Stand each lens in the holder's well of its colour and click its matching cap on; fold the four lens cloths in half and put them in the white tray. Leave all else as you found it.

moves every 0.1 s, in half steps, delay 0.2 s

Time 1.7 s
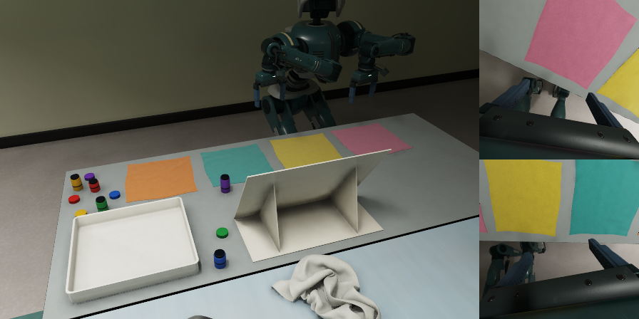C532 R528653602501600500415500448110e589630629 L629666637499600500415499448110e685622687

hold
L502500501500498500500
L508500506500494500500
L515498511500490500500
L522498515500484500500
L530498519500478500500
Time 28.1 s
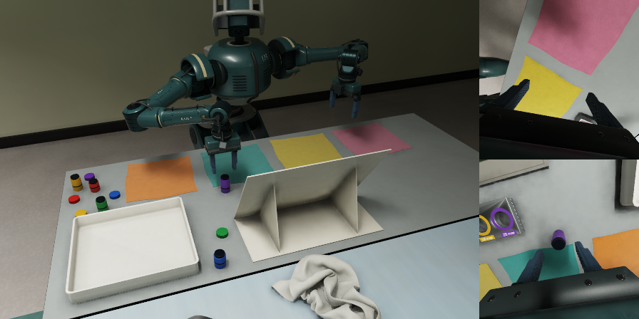C532 R484679522501600500405501469061e411637542 L599662596500600500552500415110e626622665

R500510500500500500503e502514500 Le500512498
R500524500500500500494
R500538500
R500546500500500500488
R500550500
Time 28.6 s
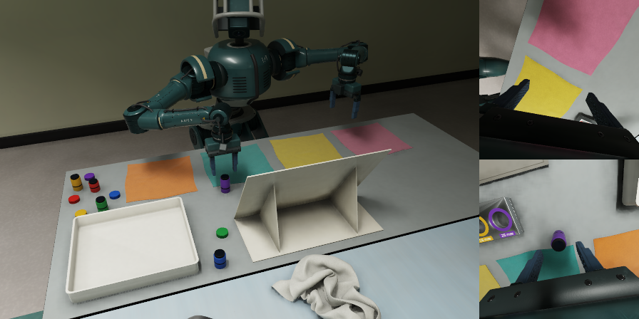C532 R485683522501600500405501469064e411640542 L599662596500600500552500415110e626623665

R500546500500500500489
R500534500
R500522500
R502510500
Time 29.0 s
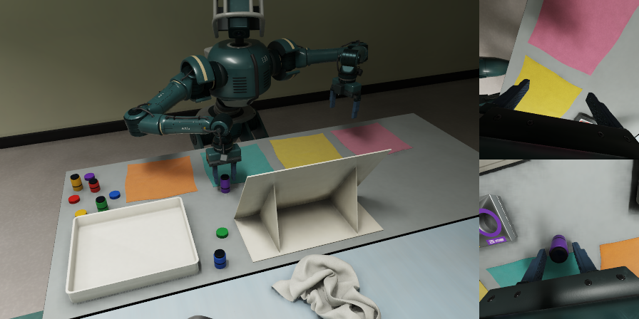C532 R485692522501600500405501469051e411643543 L599662596500600500552500415110e626623665

hold
R500500500
hold
R500500500500500500460
R500500500500500500460
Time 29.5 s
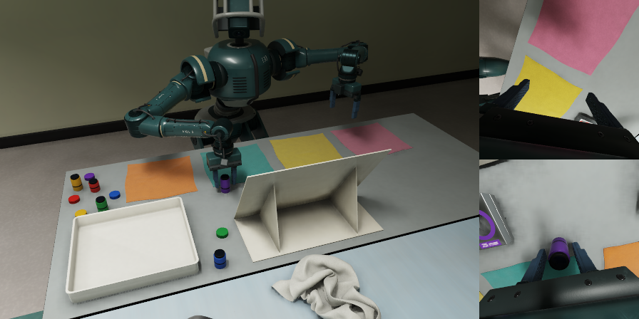C532 R485694522501600500405501469051e411643543 L599662596500600500552500415110e626623665

R500500500500500500460
R500500500500500500462
hold
hold
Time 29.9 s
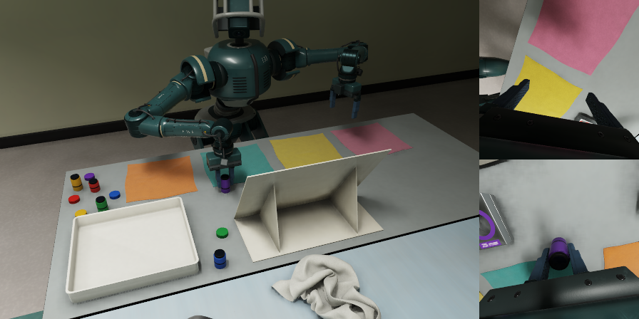C532 R485694522501600500405501469033e411643543 L599662596500600500552500415110e626623665

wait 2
R500488500
R500472500
R504452499
R512440497
R541448490
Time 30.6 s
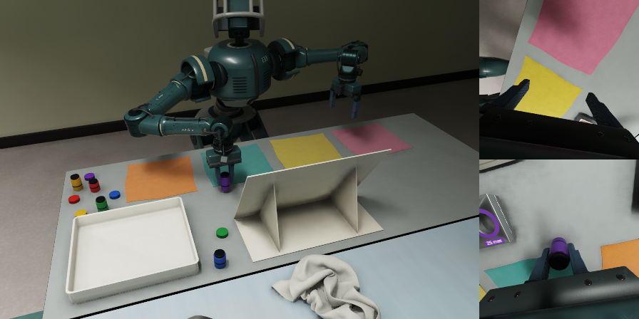C532 R485689522501600500405501469033e411642542 L599662596500600500552500415110e626623665

R569464480
R589484475e587504461
R593494474e591502467
R589500475e586502474
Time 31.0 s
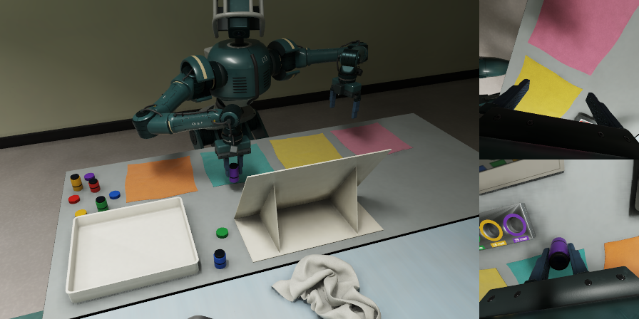C532 R498681519501600500405501469033e425642536 L599662596500600500552500415110e626623665

R581502477e579500480
R567506481
R550508485
R529512491
